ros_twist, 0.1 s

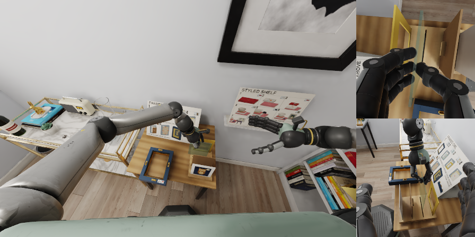R 399 -327 428, 30 89 -34, 95 -30 7, 126, tips 0 -75 145, 23 74 147, 0 74 147, -23 74 147. L 499 -140 202, 5 -42 -90, -98 16 -13, 0, tips 0 8 144, 23 -8 147, 0 -7 147, -23 -7 146. Base. Camera 133 -7 842, 66 -2 -75, -3 -100 0

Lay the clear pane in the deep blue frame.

right_twist: {linear: {x: 0.000, y: 0.000, z: 0.000}, angular: {x: 0.00, y: 0.00, z: 0.00}}
right_gripper: {position: 0.126}
right_thumb: {thumb_x: 0.000, thumb_y: 0.000, thumb_z: 0.000}
right_index: {index_x: 0.000, index_y: 0.000, index_z: 0.000}
right_middle: {middle_x: 0.000, middle_y: 0.000, middle_z: 0.000}
right_ring: {ring_x: 0.000, ring_y: 0.000, ring_z: 0.000}
left_twist: {linear: {x: 0.043, y: 0.227, z: 0.029}, angular: {x: 0.00, y: 0.00, z: 0.00}}
left_gripper: {position: 0.000}
left_thumb: {thumb_x: 0.000, thumb_y: 0.000, thumb_z: 0.000}
left_index: {index_x: 0.000, index_y: 0.000, index_z: 0.000}
left_middle: {middle_x: 0.000, middle_y: 0.000, middle_z: 0.000}
left_ring: {ring_x: 0.000, ring_y: 0.000, ring_z: 0.000}
cmd_vel: {linear: {x: 0.000, y: 0.000}, angular: {z: 0.00}}
